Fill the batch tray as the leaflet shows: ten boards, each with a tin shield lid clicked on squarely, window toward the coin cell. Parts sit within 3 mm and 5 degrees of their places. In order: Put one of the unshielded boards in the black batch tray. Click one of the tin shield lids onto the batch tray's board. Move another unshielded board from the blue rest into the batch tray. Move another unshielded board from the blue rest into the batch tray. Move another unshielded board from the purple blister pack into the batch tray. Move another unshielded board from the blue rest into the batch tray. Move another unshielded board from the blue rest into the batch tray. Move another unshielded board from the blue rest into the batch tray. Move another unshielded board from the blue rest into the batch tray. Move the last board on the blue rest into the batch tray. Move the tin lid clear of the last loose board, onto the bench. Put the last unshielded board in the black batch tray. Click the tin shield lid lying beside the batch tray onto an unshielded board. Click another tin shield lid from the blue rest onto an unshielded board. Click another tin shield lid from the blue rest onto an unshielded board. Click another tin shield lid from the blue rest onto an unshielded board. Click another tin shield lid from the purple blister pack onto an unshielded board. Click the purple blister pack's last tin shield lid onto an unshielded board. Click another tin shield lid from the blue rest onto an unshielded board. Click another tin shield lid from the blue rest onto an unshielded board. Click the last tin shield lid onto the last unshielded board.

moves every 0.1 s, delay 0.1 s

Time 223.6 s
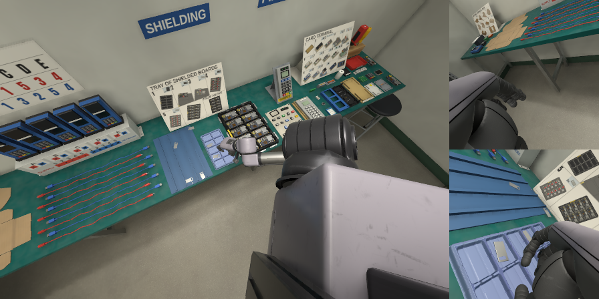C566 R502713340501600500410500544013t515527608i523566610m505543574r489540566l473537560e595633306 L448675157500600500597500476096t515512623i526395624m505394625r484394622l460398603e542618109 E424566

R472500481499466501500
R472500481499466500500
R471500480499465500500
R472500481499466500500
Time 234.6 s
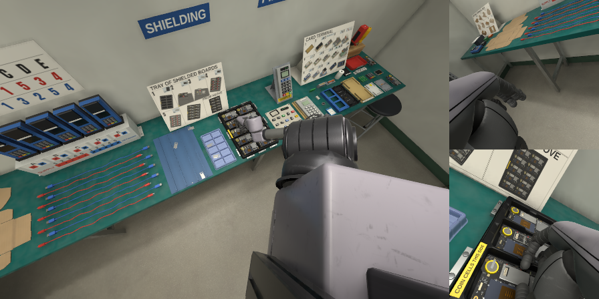C566 R525722387490599495471502596009t515529609i522562609m505544568r488541561l473538554e589625328 L448675157500600500597500476096t515512623i526395624m505394625r484394622l460398603e542617109 E424566

hold
Ri500503501
R500499501501500498500
R500499501501500497500i500504501
R499499500501500497500
R499499499502500497500
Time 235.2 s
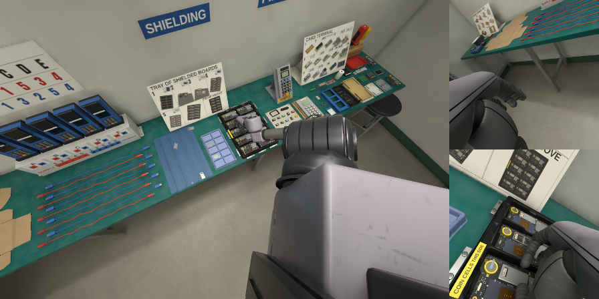C566 R525722387494600496471502596010t515529609i523565610m505544568r488541561l473539555e589625327 L448675157500600500597500476096t515512623i526395624m505394625r484394622l460398603e542617109 E424566

R499499499502500497500i500499500m500500502r500500501l500500501
R500499500502500497500i500498500m500500504r500499503l500499503
R500499500502500497500m500500505r500499504l500499504
R500499500501504497500t501502500i500498500m500500505r500499504l500499504
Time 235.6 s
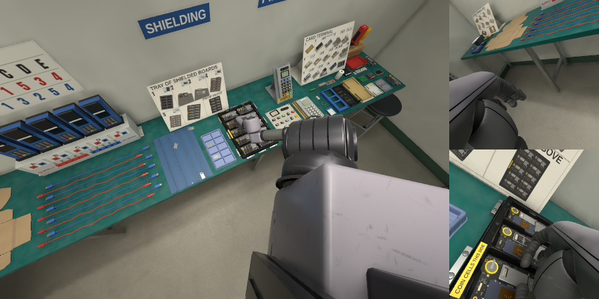C566 R525722387498600499471500596010t515529609i522564610m505543571r489540563l473538557e589626327 L448675157500600500597500476096t515512623i526395624m505394625r484394622l460398603e542617109 E424566

R500500500500521498500t501504500i500495500m500500503r500500503
R499500500500540499500t500504500i499494500
R498500499500550499500t500503500i500494500
R499500499500552499500t500503500i500494500
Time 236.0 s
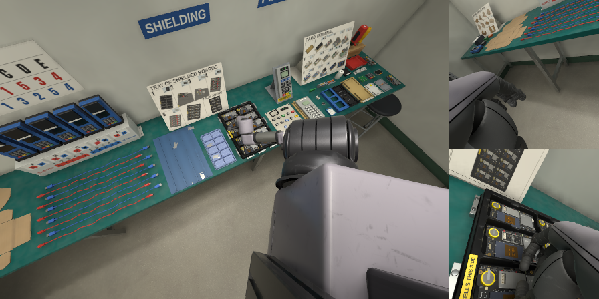C566 R525721387499600499519501598003t515533609i522558610m505543574r489540566l473537560e581633324 L448675157500600500597500477096t515512623i526395624m505394625r484394622l460398603e542618109 E424566

R500500500500552499500i499494500
R500501500500552499500t500503500i500494500
R500500500500552499500t500504499
R499499499500548499500t500504499i500497499
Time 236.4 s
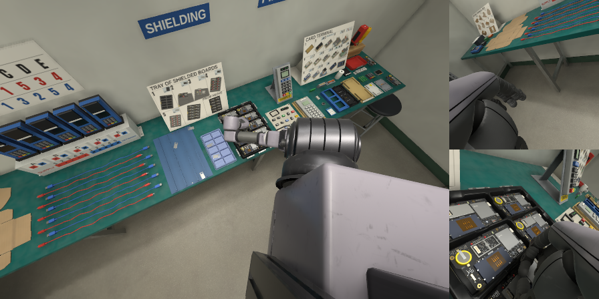C566 R525722387499600500582501558000t516536609i521551610m505543574r489540566l473537560e563640324 L448675157500600500597500477096t515512623i526395624m505394625r484394622l460398603e542618109 E424566

R497499495500531499500t500504500
R495501492t500504500
R498505492t500504500
R499507496t500501499i500498499
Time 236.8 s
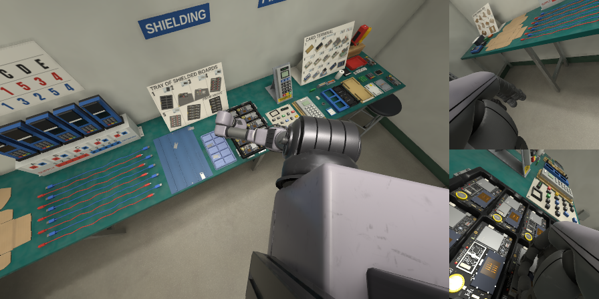C566 R523722384499600500594501533000t515540609i521551610m505543574r489540566l473537560e555641325 L448675157500600500597500476096t515512623i526395624m505394625r484394622l460398603e542618109 E424566

R499507499t501502498i500497498m500500497r500500498l500501498
R500508497t501503498i500495497r500500497l500500497
R501510495m500500497r500500497
R501512494i500496499m500500497r500500497l500500498
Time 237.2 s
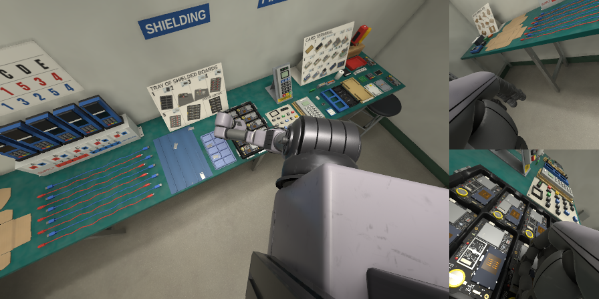C565 R523723384500600501594500534000t515540606i521549607m505543571r489540563l473537557e554641324 L448676157500600500597500476096t515512623i526395624m505394625r484394622l460398603e542618109 E424566

R501513493m500500497r500500497l500500498
R501515492
Rm500500497r500500497l500500498
hold
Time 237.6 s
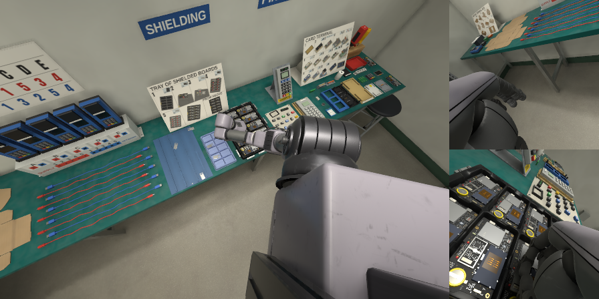C565 R523724384500600502594500534000t515540605i521549606m505543568r489540560l473538555e554642323 L448676157500600500597500476096t515512623i526395624m505394625r484394622l460398603e542618109 E424566

hold
R501514492m500500498r500501499l500501499
R501509494t501501502i500501502m500500501r500501501l500501500
R501504497t501496503i501507503m500500505r500500505l500500503
R500498499t501493503i501511503m500499507r500498506l500499505
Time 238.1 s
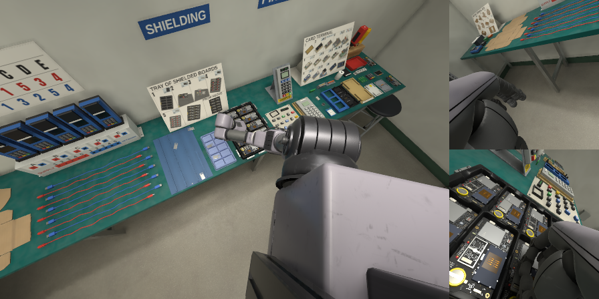C565 R523724384499600501594500534000t515540606i521549607m505543567r488541559l473538554e554642324 L448676157500600500597500476096t515512623i526395624m505394625r484394622l460398603e542618109 E424566

R501492500t500492503i501511503m500500506r500499506l500499505
R503489497t500493502i501509502
R504489492t499498500i500502500m500501502
R503494492
